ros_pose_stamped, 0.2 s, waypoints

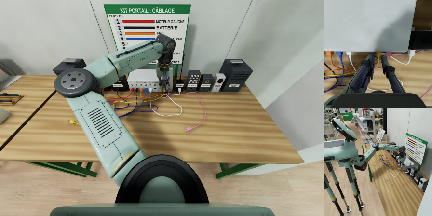R 762 -12 74, 9 0 -100, 0 -100 0, 19. Base. Head 0 50. Camera 233 0 504, 64 0 -77, 0 -100 0
pose: {position: {x: 0.7623, y: -0.0124, z: 0.0735}, orientation: {x: -0.999, y: -0.002, z: -0.045, w: 0.000}}
gripper: {position: 0.0189}
base: {forward: 0.0000, left: 0.0000, turn_left: 0.000}
head: {pan: 0.001, tilt: 0.878}

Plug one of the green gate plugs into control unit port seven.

pose: {position: {x: 0.7513, y: 0.0096, z: 0.1075}, orientation: {x: -0.999, y: -0.023, z: -0.045, w: 0.001}}
gripper: {position: 0.0379}
base: {forward: 0.0001, left: 0.0000, turn_left: 0.000}
